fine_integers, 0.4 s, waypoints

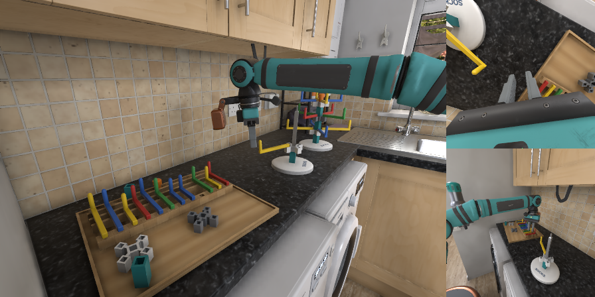R 694 298 156, -6 -10 -99, -83 56 0, 22. Base. Camera 132 698 363, 85 -43 -31, -46 -89 -2
69448,29819,15570,14342,-26839,875,2173,0,0,0

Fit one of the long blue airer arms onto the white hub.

66697,46912,13509,9024,-28985,522,2173,2,7,2
